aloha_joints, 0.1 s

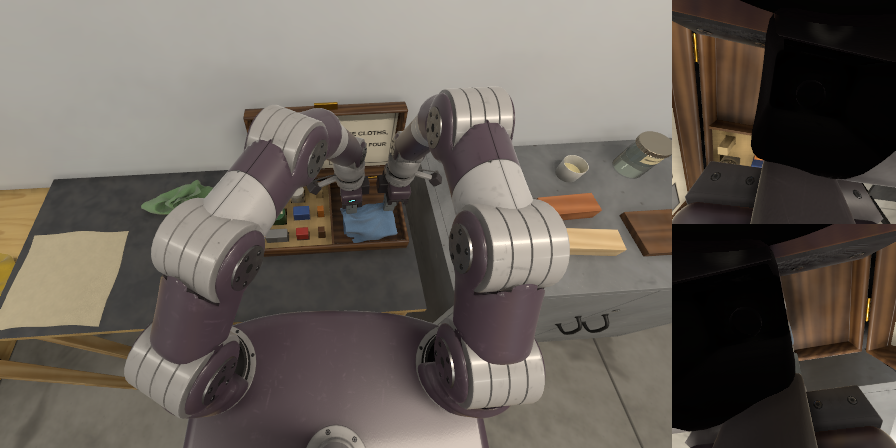R joints -5 38 33 78 6 30 -95, 488 -144 97, 0 5 -100, 100 7 0, 3. L joints -27 45 30 68 6 35 -62, 478 -42 98, 1 -7 -100, -100 -8 0, 2. Torso joints 831. Base. Head 0 60. Camera 10 -1 830, 49 0 -87, 0 -100 0
[-0.479, 0.781, 0.526, 1.179, 0.097, 0.619, -1.089, 0.02, -0.079, 0.668, 0.578, 1.366, 0.106, 0.527, -1.657, 0.04, 0.831, 0.000, 0.000, 0.000, -0.001, 1.051]

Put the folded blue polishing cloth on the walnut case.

[-0.463, 0.858, 0.501, 1.111, 0.095, 0.633, -1.102, 0.00, -0.077, 0.743, 0.558, 1.296, 0.104, 0.538, -1.656, 0.00, 0.831, 0.000, 0.000, 0.000, -0.001, 1.051]
